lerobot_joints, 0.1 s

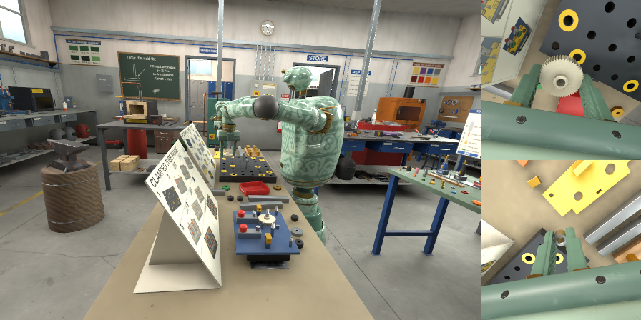R joints 121 52 -119 94 -105 93 -138, 520 -320 986, 0 0 -100, -53 -85 0, 14. L joints 111 32 -104 103 129 -98 24, 480 127 987, 0 2 -100, -97 -25 -1, 51. Torso joints 301. Base. Camera 514 1214 1264, -9 -96 -27, -100 8 5
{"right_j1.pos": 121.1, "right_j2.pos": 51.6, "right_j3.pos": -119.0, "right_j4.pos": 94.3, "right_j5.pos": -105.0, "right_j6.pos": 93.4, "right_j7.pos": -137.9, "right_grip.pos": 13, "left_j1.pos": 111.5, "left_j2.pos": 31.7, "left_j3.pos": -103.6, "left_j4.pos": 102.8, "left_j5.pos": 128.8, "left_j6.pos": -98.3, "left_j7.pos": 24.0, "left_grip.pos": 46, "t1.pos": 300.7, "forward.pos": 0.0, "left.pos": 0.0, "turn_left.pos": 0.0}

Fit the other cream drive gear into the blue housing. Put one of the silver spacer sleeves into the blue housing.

{"right_j1.pos": 121.1, "right_j2.pos": 51.5, "right_j3.pos": -119.0, "right_j4.pos": 94.3, "right_j5.pos": -105.0, "right_j6.pos": 93.5, "right_j7.pos": -137.8, "right_grip.pos": 0, "left_j1.pos": 111.4, "left_j2.pos": 31.8, "left_j3.pos": -103.5, "left_j4.pos": 102.8, "left_j5.pos": 128.7, "left_j6.pos": -98.3, "left_j7.pos": 23.9, "left_grip.pos": 37, "t1.pos": 300.8, "forward.pos": -10.8, "left.pos": 50.2, "turn_left.pos": 0.0}
